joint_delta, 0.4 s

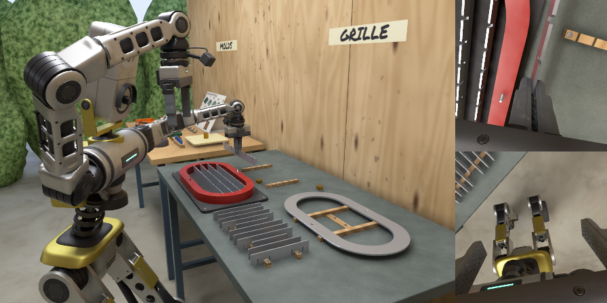R joints 161 28 -115 88 -31 107 -126, 313 -133 424, 0 0 -100, 0 -100 0, 110. L joints 97 88 -86 71 -93 100 106, 345 623 126, 0 0 -100, 83 55 0, 3. Torso joints 346. Base. Camera 571 -957 569, -17 95 -27, 99 16 -4

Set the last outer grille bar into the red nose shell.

R499499500499499500500500 L501504502503500501499497 B496500491
